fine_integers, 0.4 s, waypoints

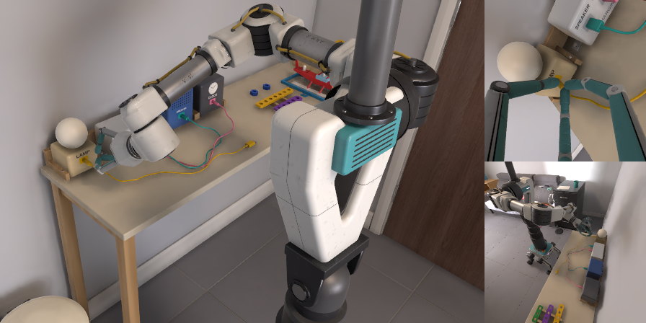R 648 97 72, 80 5 -60, -60 -4 -80, 6, tips 0 -17 199, 5 2 199, -5 2 199. Base. Camera -318 578 831, 56 -59 -58, -68 -73 8
64770,9697,7173,-17099,16035,-8056,636,0,-1705,19851,546,181,19879,-541,247,19884,0,0,0

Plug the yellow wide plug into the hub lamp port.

59782,-5464,8382,-14472,21309,-8668,1493,0,-1346,19960,1168,720,19941,-1206,729,19943,-12,-6,1
